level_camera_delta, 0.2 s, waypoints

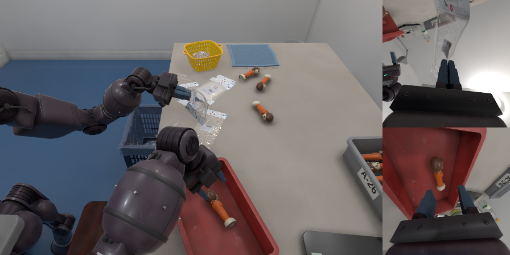R 40 527 325, 42 91 2, 73 -35 58, 50. L -22 489 643, 94 15 -31, 34 -43 83, 2. Camera 655, -1 71 71, 100 2 0

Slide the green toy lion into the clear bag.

R472498540494485496500 L500500500500500500498
